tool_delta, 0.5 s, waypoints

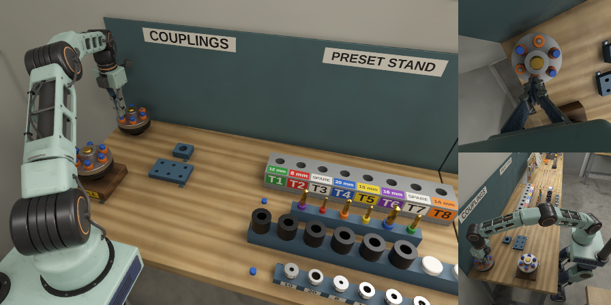R -422 679 1024, 0 100 2, 91 1 -42, 0. Base. Camera 797, 0 66 75, 100 1 0

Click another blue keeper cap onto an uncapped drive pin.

R502501501499498500500 B501501500
